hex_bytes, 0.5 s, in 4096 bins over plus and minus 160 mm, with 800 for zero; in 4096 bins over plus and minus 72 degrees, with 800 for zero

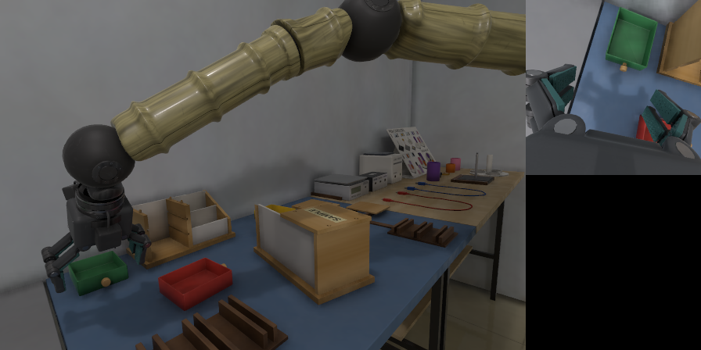R -301 229 470, -33 87 35, 73 0 68, 112. Base. Camera 306, -1 16 99, 100 5 0

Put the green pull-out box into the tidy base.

ACA8BD9947F3801814007800800800
